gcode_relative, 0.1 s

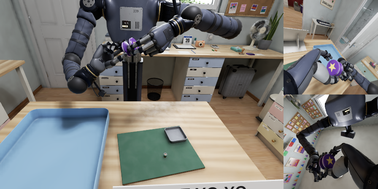R 485 1 353, 25 83 49, -93 7 36, 48, tips 14 17 124, 22 82 128, 6 79 125, -10 43 56, -22 42 51. L 496 39 373, -26 -83 -50, -97 23 11, 66, tips 15 -6 125, 24 -87 126, 7 -87 125, -10 -40 66, -21 -39 60. Base. Camera 1038 57 504, -85 2 -52, 0 100 4

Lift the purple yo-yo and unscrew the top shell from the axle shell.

T1 G91 G1 X0.3 Y0.4 Z0.1 A3.0 B8.8 C5.8 S33.5
T2 G91 G1 X0.0 Y0.0 Z0.0 A-2.2 B-6.8 C-4.0 S66.2
